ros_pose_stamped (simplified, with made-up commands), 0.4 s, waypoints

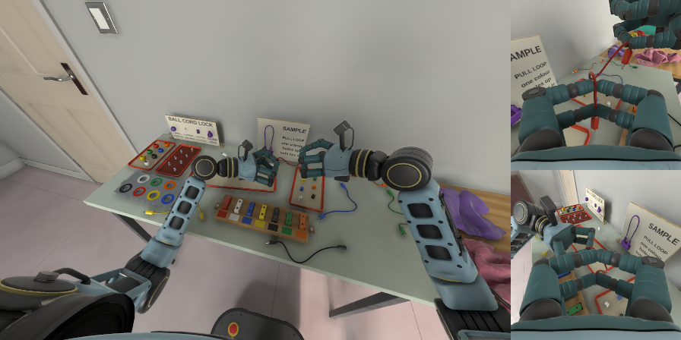R 501 -20 212, 44 81 -39, 88 -48 -2, 0, tips 19 -3 110, 19 6 111, -19 5 110, -19 -5 111. L 516 31 149, 42 -89 -17, -91 -42 0, 0, tips 19 7 110, 19 -9 110, -19 -6 108, -19 5 108. Base. Camera 131 18 515, 69 16 -71, 22 -97 0
right_pose: {position: {x: 0.5010, y: -0.0200, z: 0.2125}, orientation: {x: -0.720, y: -0.419, z: -0.472, w: 0.289}}
right_gripper: {position: 0.0000}
right_thumb: {thumb_x: 0.0186, thumb_y: -0.0031, thumb_z: 0.1102}
right_index: {index_x: 0.0186, index_y: 0.0058, index_z: 0.1112}
right_middle: {middle_x: -0.0186, middle_y: 0.0054, middle_z: 0.1102}
right_ring: {ring_x: -0.0186, ring_y: -0.0055, ring_z: 0.1105}
left_pose: {position: {x: 0.5158, y: 0.0306, z: 0.1485}, orientation: {x: 0.647, y: -0.411, z: 0.542, w: 0.344}}
left_gripper: {position: 0.0000}
left_thumb: {thumb_x: 0.0186, thumb_y: 0.0069, thumb_z: 0.1101}
left_index: {index_x: 0.0186, index_y: -0.0088, index_z: 0.1099}
left_middle: {middle_x: -0.0186, middle_y: -0.0057, middle_z: 0.1085}
left_ring: {ring_x: -0.0186, ring_y: 0.0053, ring_z: 0.1084}
base: {forward: 0.0000, left: 0.0000, turn_left: 0.000}

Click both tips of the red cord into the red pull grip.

right_pose: {position: {x: 0.4832, y: -0.0139, z: 0.1506}, orientation: {x: -0.663, y: -0.427, z: -0.517, w: 0.333}}
right_thumb: {thumb_x: 0.0186, thumb_y: 0.0115, thumb_z: 0.0963}
right_index: {index_x: 0.0186, index_y: -0.0158, index_z: 0.0882}
right_middle: {middle_x: -0.0186, middle_y: -0.0144, middle_z: 0.0896}
right_ring: {ring_x: -0.0186, ring_y: 0.0150, ring_z: 0.0892}
left_pose: {position: {x: 0.5058, y: 0.0335, z: 0.1485}, orientation: {x: 0.670, y: -0.416, z: 0.522, w: 0.324}}
left_gripper: {position: 0.0004}
left_thumb: {thumb_x: 0.0186, thumb_y: -0.0015, thumb_z: 0.1038}
left_index: {index_x: 0.0186, index_y: 0.0034, index_z: 0.1016}
left_middle: {middle_x: -0.0186, middle_y: 0.0028, middle_z: 0.1020}
left_ring: {ring_x: -0.0186, ring_y: -0.0031, ring_z: 0.1019}
